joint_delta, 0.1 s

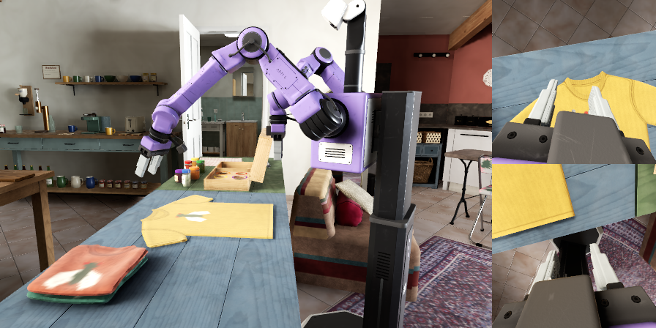R joints 141 -1 66 113 -24 -66 81, 294 97 997, -1 0 -100, 41 -91 0, 48. L joints 144 10 -25 95 33 -28 -30, 579 487 972, 42 10 -90, 16 -99 -4, 49. Torso joints 735. Base. Camera -289 1184 1197, 55 -82 -19, -83 -56 0

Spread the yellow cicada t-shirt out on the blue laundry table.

R464435494451472524497500 L432426503448534417643500 B500500500
